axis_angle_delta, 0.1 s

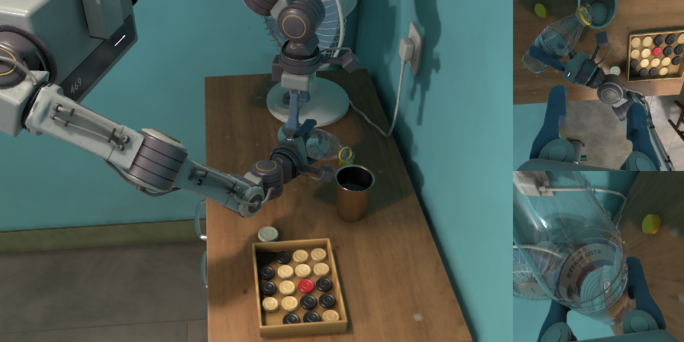R 448 153 104, 27 95 -14, 28 -21 -94, 60. L 445 30 270, 0 0 -100, 4 -100 0, 72. Base. Camera 648 -805 896, -24 70 -67, 95 31 -2

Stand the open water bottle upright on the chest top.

right position: 0.7 -0.5 -0.5; rotation: -0.64 -0.77 0.00 12.1; gripper: 5.5
left position: 0.0 0.0 0.0
base: 0.0 0.0 0.0
